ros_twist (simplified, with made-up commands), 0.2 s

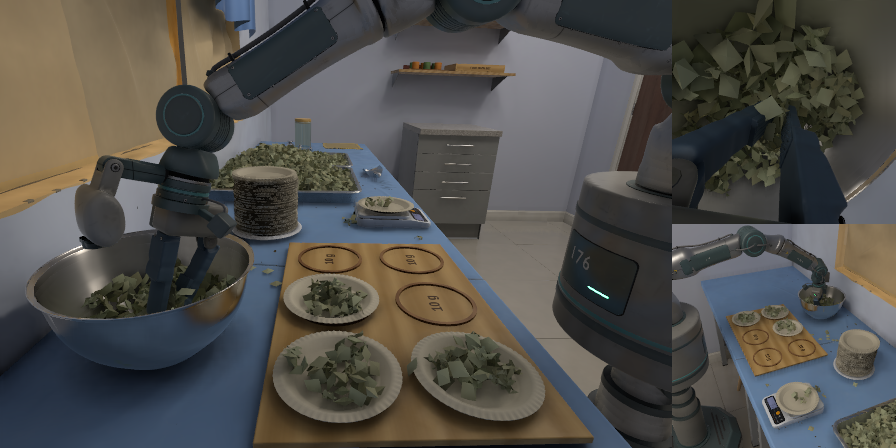R 819 83 64, 21 22 -95, 66 68 31, 12. Base. Camera 617 531 342, -6 -94 -33, -100 5 3

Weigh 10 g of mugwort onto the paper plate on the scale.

twist: {linear: {x: 0.020, y: -0.004, z: 0.087}, angular: {x: -0.04, y: -0.30, z: -0.48}}
gripper: {position: 0.012}
cmd_vel: {linear: {x: 0.000, y: 0.000}, angular: {z: 0.00}}
